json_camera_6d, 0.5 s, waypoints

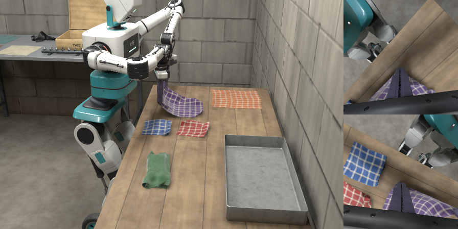R -61 -76 2081, -3 89 45, -21 -45 87, 2. L -40 -164 2277, -6 92 38, 69 -24 68, 2. Base. Camera 876, 0 -91 -41
{"right": {"position": [-0.061, -0.076, 2.081], "rotation": [-0.978, 0.064, -0.200, -0.207, -0.449, 0.869], "gripper": 0.002}, "left": {"position": [-0.040, -0.164, 2.277], "rotation": [-0.721, -0.301, 0.624, 0.691, -0.240, 0.682], "gripper": 0.002}, "base": [0.000, 0.000, 0.000]}

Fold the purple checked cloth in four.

{"right": {"position": [-0.046, -0.141, 2.050], "rotation": [-0.967, 0.093, -0.237, -0.253, -0.459, 0.851], "gripper": 0.005}, "left": {"position": [-0.025, -0.229, 2.247], "rotation": [-0.628, -0.304, 0.717, 0.777, -0.191, 0.600], "gripper": 0.000}, "base": [0.000, 0.000, 0.000]}
